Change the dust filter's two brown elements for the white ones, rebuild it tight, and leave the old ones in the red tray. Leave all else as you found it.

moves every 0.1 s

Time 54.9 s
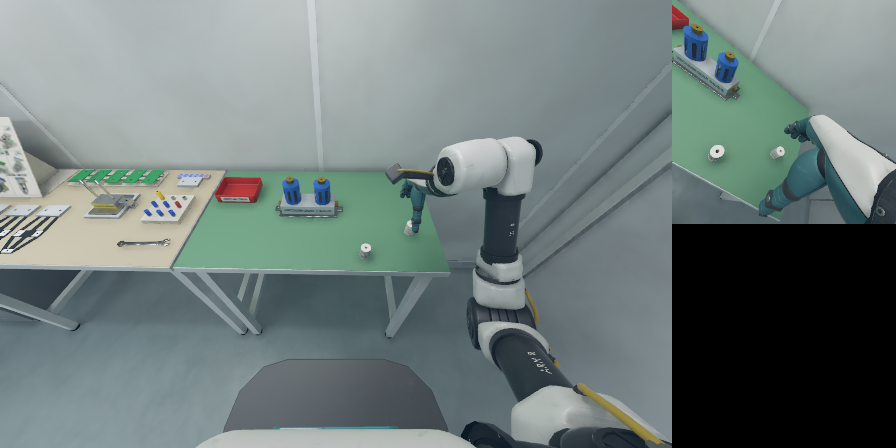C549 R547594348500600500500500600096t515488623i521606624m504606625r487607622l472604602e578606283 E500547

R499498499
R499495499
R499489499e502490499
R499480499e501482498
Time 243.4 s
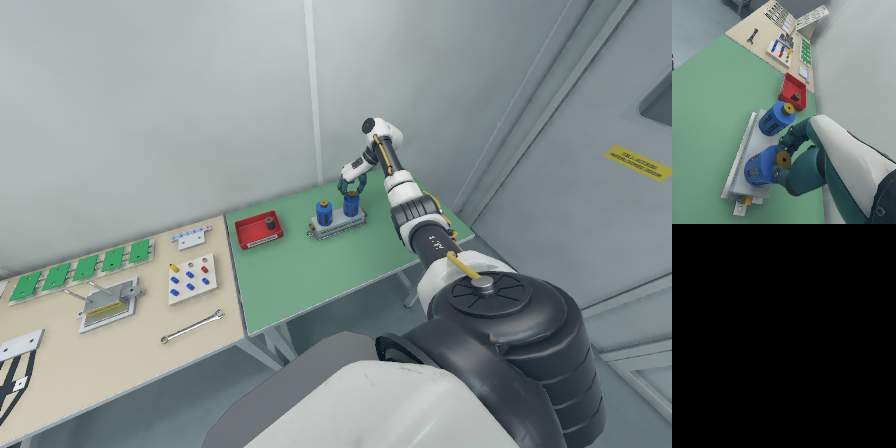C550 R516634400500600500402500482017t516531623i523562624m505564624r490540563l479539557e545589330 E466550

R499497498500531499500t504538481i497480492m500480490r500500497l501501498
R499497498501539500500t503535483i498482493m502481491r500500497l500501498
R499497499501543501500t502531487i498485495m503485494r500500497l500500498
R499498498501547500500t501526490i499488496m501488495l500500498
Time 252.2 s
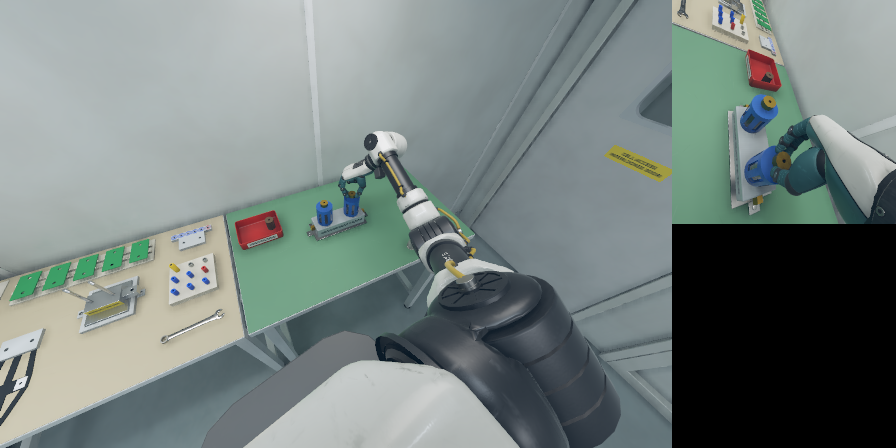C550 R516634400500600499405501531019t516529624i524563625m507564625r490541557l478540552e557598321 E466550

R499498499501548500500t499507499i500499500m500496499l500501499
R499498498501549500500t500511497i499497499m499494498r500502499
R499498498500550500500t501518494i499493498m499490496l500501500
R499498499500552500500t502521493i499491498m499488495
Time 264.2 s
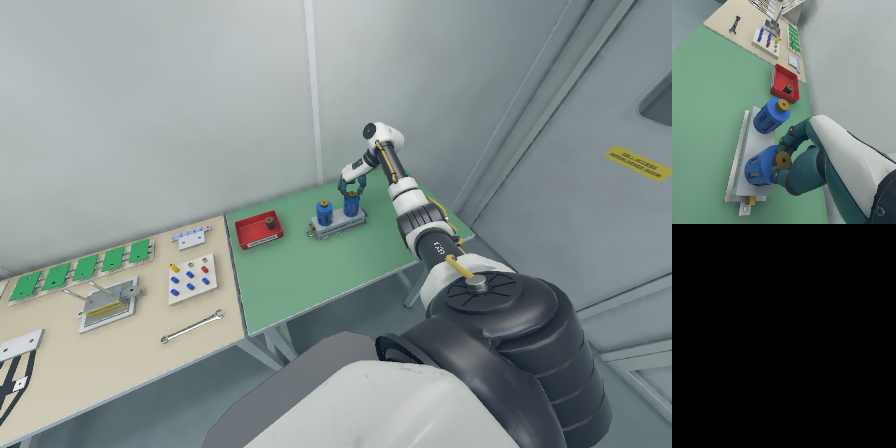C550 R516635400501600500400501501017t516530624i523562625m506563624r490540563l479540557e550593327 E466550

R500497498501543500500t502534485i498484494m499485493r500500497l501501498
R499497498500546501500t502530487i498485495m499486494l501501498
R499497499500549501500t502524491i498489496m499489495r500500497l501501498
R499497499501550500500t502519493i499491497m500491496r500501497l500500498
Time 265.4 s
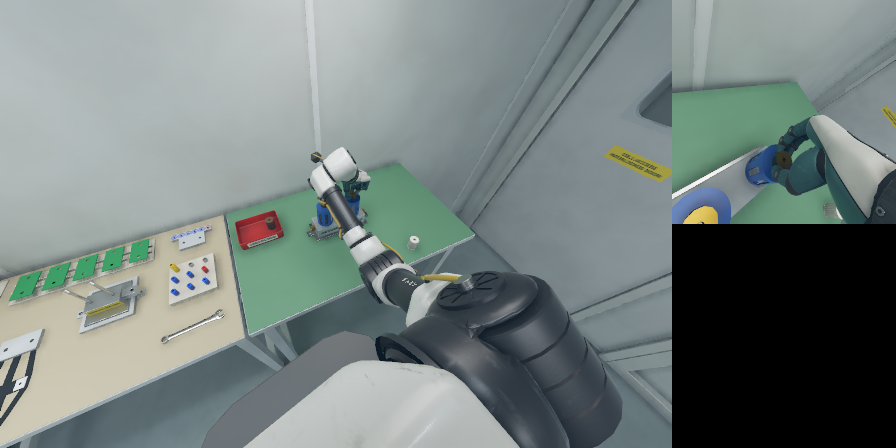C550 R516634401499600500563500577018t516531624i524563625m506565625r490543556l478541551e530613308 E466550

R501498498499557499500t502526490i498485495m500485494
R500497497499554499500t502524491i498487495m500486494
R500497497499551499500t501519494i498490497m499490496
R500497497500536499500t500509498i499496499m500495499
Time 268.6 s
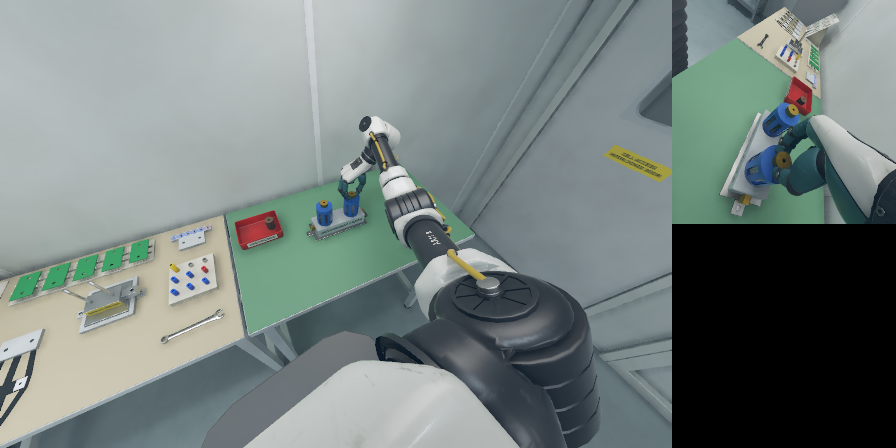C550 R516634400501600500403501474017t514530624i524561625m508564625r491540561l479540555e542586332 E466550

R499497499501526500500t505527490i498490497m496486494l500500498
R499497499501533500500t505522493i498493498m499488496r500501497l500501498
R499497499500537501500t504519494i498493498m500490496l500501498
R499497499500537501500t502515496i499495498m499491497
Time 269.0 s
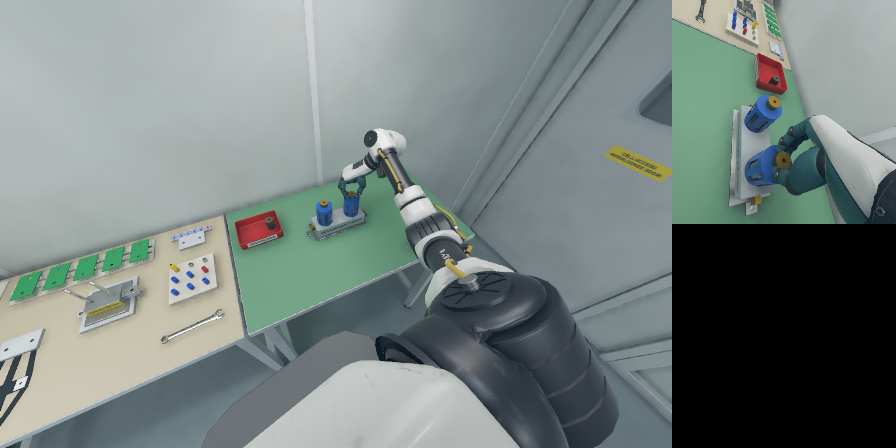C550 R516634400500600499402501521019t515530624i523562625m506564625r491541557l479541552e555597323 E466550

R499498498501536500500t502513496i500496498m499492497r499501499l500501499
R499498498501536500500t502516495i499494498m500491496
R499497499501537500500t503521493i499492498m500489496r499501499
R499497499500537500500t505526490i498490497m499485494r500502499
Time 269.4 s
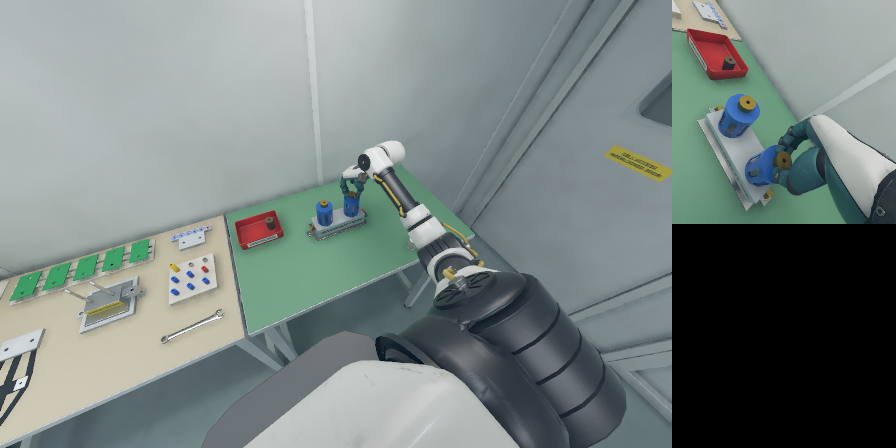C550 R516634400501600500426500567018t513530624i524561625m507565626r490542556l478542551e562603314 E466550

R499498499500537500500t506531487i498488495m499482492
R500498499500537500500t508533485i497487495m499481491
R500497499501537500500t509535484i497486495m499479490
R501497499501534499500t510534485i497487495
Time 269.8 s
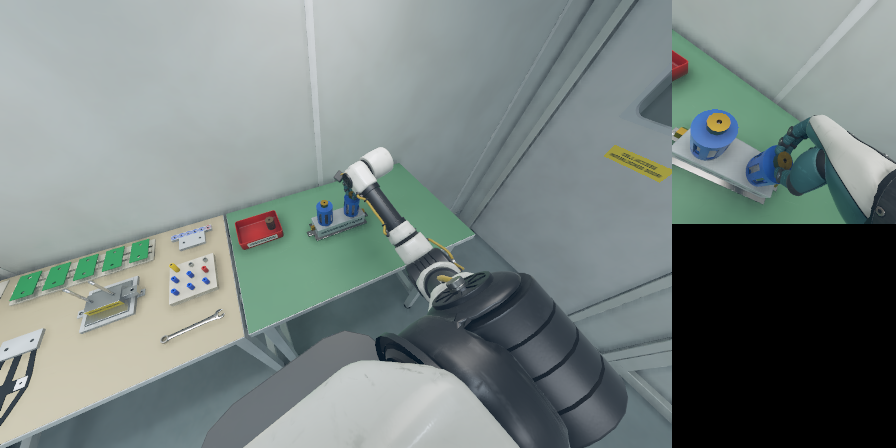C550 R515634400499600500468499595017t510531624i523560624m509566626r490543556l478542551e556611308 E466550

R501497499500526499500t511532486i498488496m497480491
R502497499500518499500t513529488i498491496m496482492
R502497499500513499500t514525491i499494498m497484493
R501498498500498500500t514522492i499495498m498485494
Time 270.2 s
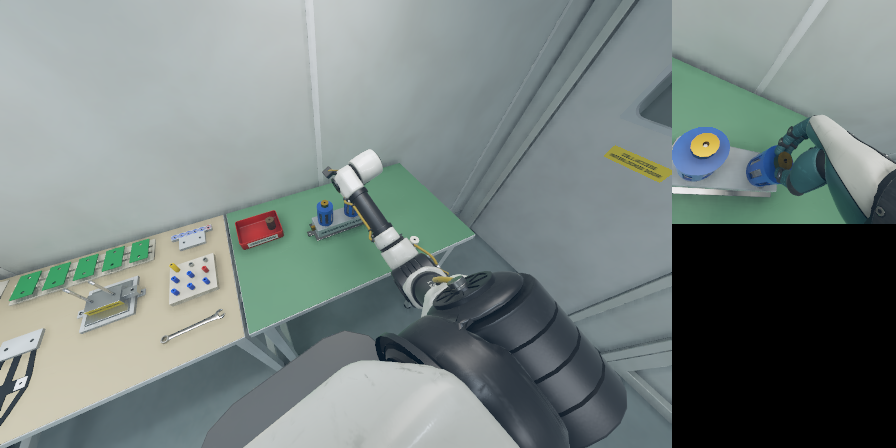C550 R515634400500600500491500600017t511531624i524559624m507567626r490543556l478542551e549614306 E466550

hold
Rt512522492
hold
hold
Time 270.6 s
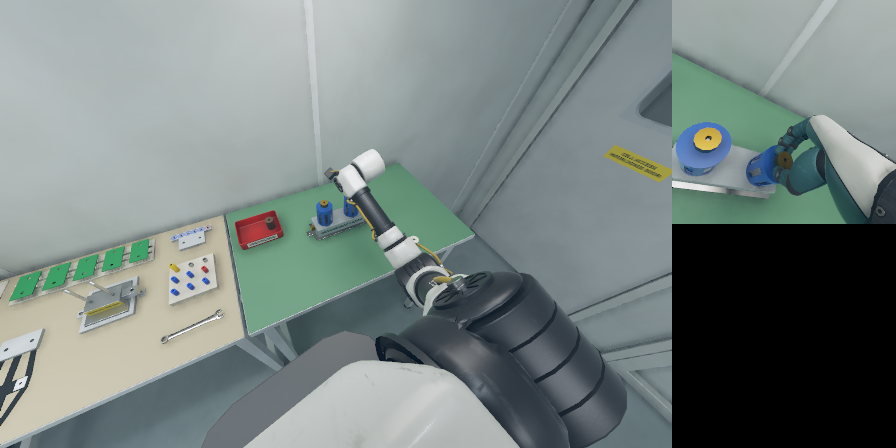C550 R515634400499600501484499599017t513531624i524560625m506567626r490543556l478542551e550613307 E466550

R501497500499498499500t508517495i498495499m499488496
R503497501499497499500t503506499i499498500m500496499
Rt500499500i500501500m500501500
Rt499498500i501503500m500504500
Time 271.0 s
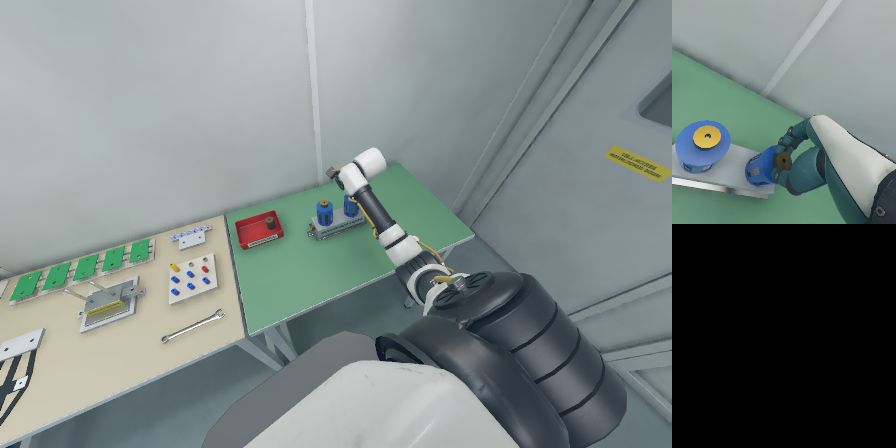C550 R516634401500600500481500598021t514528624i524562625m507567626r490543556l478542551e551613308 E466550

Rt499496499i500505499m500506499
Rt500494500i500508500r500498503l500499501
Rt501494500i499509500m500501500r500497504l500498505
Rt501497500i499505500m500499500r500498506l500499504
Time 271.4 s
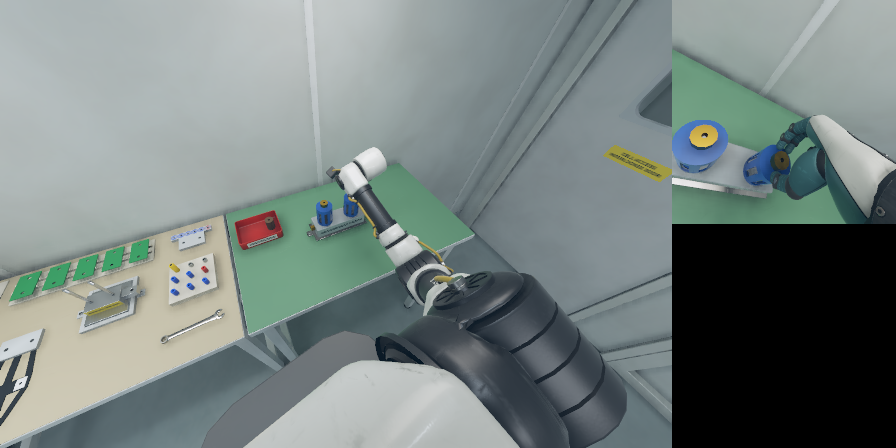C550 R516634401500600500482500598034t514522624i524571625m507572626r490540559l478540554e551613308 E466550

R498498498500499500500i500501500l500499503
R497498498r500500502l500500502
R497498499r500500502
Rr500500502l501500502
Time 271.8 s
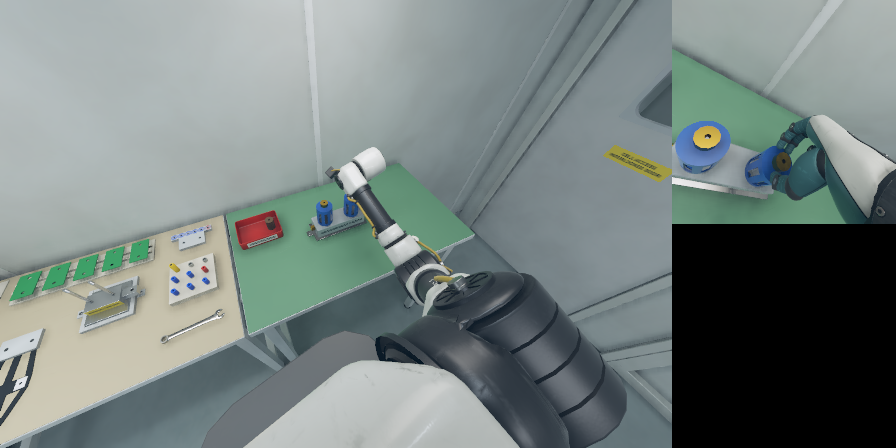C550 R515634401500600500481501598034t514522624i524571625m507571625r490540563l478540557e550613308 E466550

Rr500500502
Rr500500502l500500502
Rr500500502l500500502
R500494498t501500501
R500483498
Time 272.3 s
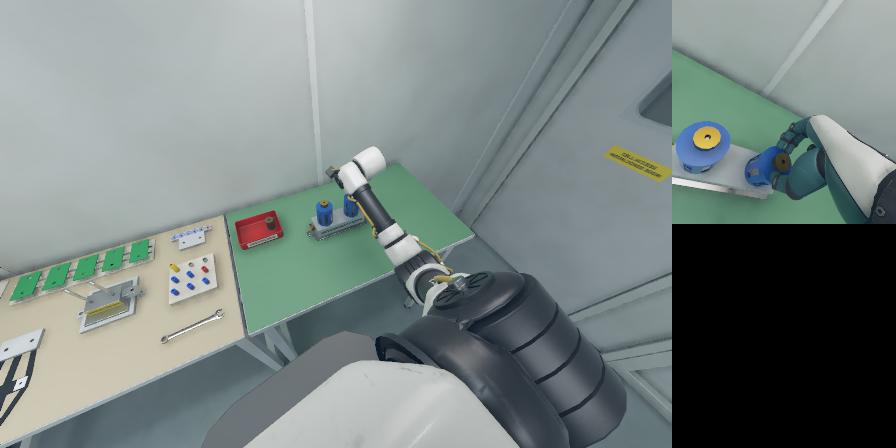C550 R515633401500600499481501598034t515522624i524571625m507571625r490540566l478540560e550613308 E466550

R496472499
R488467500
R478469500
R467480501
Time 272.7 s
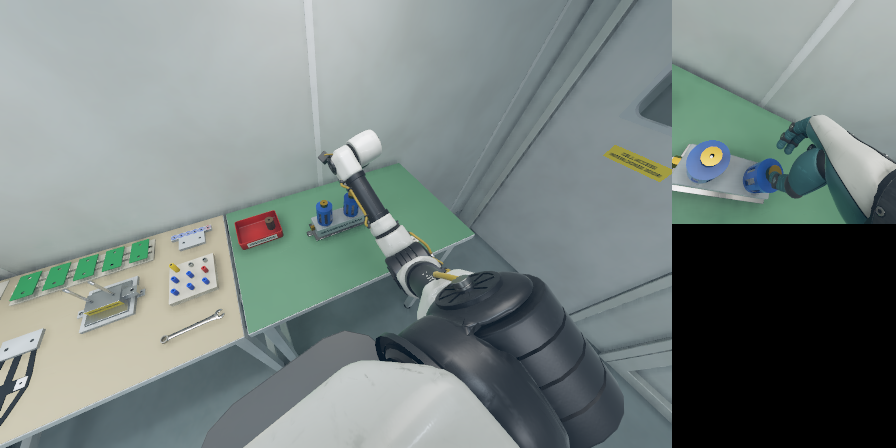C550 R509621401500600500481500598033t515522625i524571625m507571625r490540566l478540560e544610312 E466550

R463492501
R470502500
R483506499
R494504499
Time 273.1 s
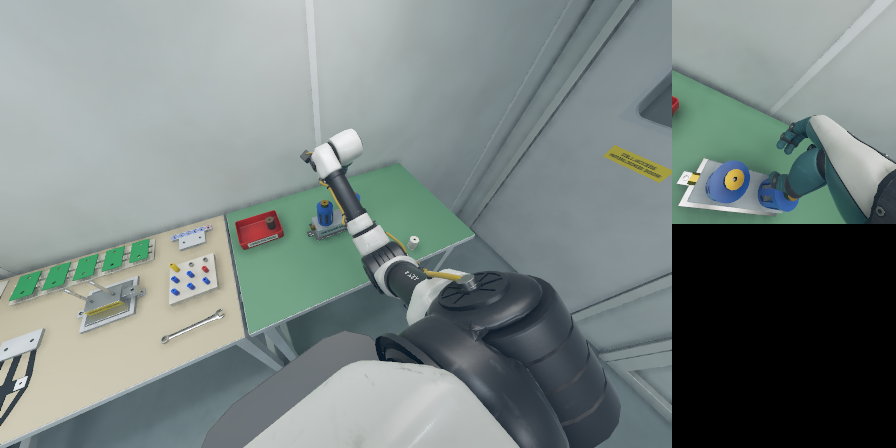C550 R499622402500600499481501598033t515522625i524571625m507571625r490540566l478540560e531610312 E466550

hold
hold
hold
hold
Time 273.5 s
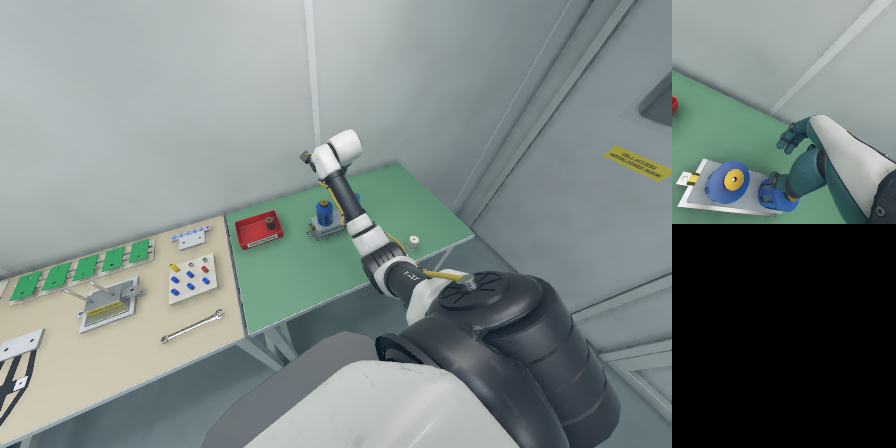C550 R499622402500600499481501598033t515522625i524571625m507571625r490540566l478540560e531610312 E466550

B501507496
B504520487
B508535476
B510547468
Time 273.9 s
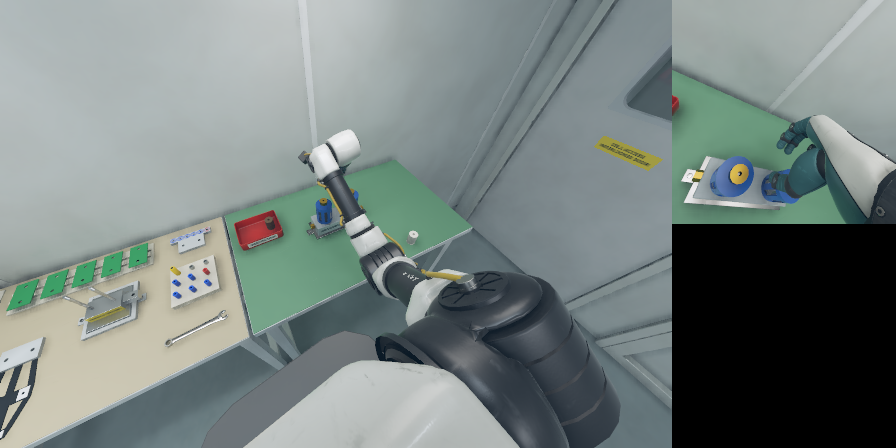C550 R497623401500600499481501598033t515522625i524571625m507571625r490540566l478540560e528610312 E466550

B511553465
B511551467
B509543471
B506528481
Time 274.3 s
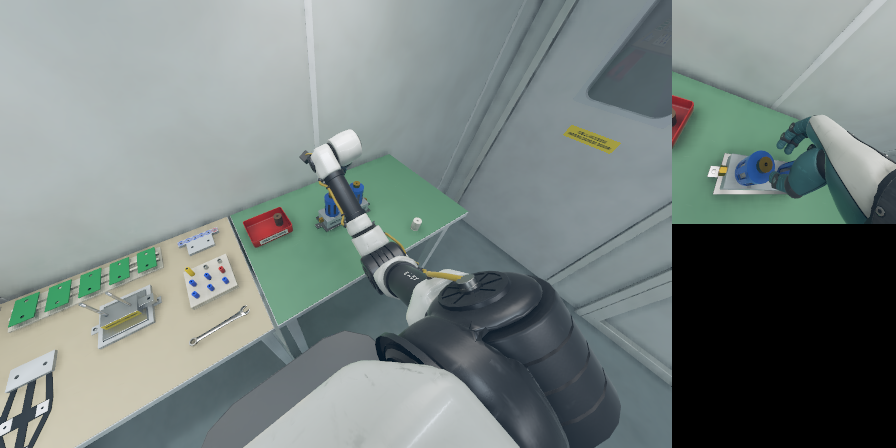C550 R500622403501600500481500598033t515522625i524571625m507571625r490540566l478540560e534610315 E466550

B502512491
hold
hold
hold
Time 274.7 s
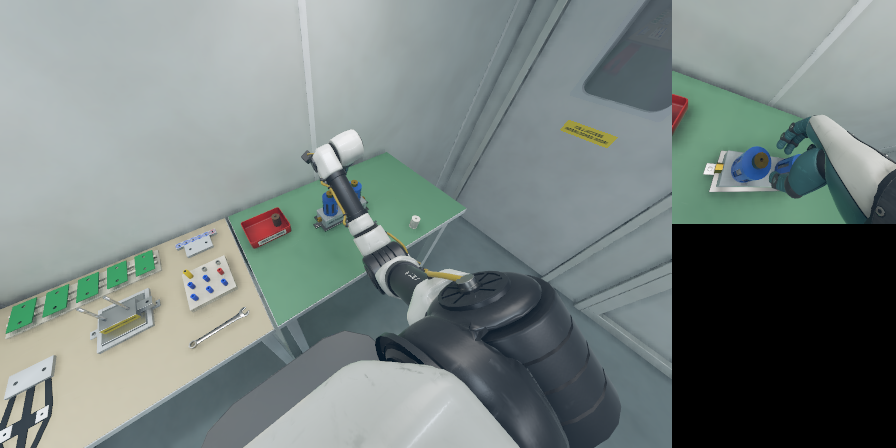C550 R499623402500600499481501598033t515522625i524571625m507571625r490540566l478540560e530610312 E466550

hold
hold
hold
hold
